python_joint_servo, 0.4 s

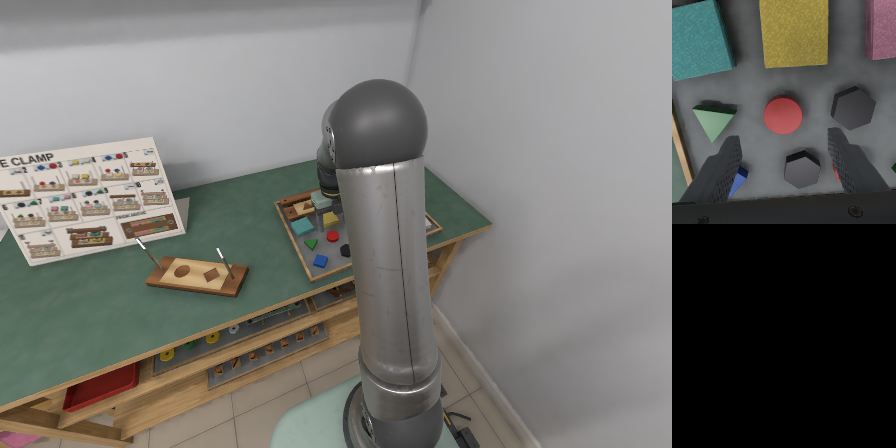R joints 3 23 -9 108 4 50 -16, 509 -89 839, 0 0 -100, 3 -100 0, 69. Torso joints 380. Base. Camera 7 118 1393, 64 -28 -72, -39 -92 0
arm.servo_j([0.060, 0.395, -0.155, 1.885, 0.077, 0.871, -0.284])
arm.gripper.move(0.069)
torso.move(0.380)
base.move(0.000, 0.000, 0.000)

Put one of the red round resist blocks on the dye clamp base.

arm.servo_j([0.067, 0.483, -0.142, 1.912, 0.092, 0.750, -0.292])
arm.gripper.move(0.054)
